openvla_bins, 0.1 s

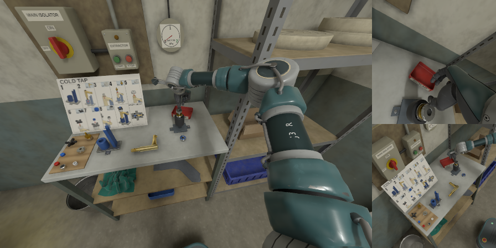R -33 -104 702, 0 75 66, 22 -65 73, 35, tips 11 25 124, 23 74 126, 6 75 125, -10 40 66, -22 39 59. Camera 524, 0 -74 -67

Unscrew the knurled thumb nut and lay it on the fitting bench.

127 133 121 129 130 129 103 129 128 128 128 128 128 128 128 128 128 128 128 128 128 128
